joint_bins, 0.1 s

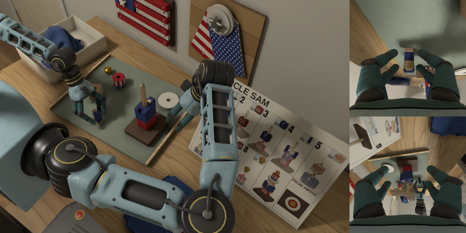R joints 80 86 -69 117 -69 85 42, 402 -297 240, 6 36 -93, -99 17 0, 76, tips 19 -46 131, 19 46 131, -19 46 131, -19 -47 131. L joints 90 44 -117 117 -85 42 55, 357 48 52, -10 -46 -88, 98 -19 -2, 38, tips 19 27 131, 19 -27 131, -19 -27 131, -19 28 131. Torso joints 701. Base. Camera -69 -560 935, 51 32 -80, 53 -85 -1

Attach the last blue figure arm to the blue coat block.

128 128 128 128 128 128 128 173 128 128 128 128 128 128 128 128 128 128 128 128 133 101 128 118 129 151 147 87 128 128 128 128 128 128 128 128 128 128 128 128 128 128 128 128
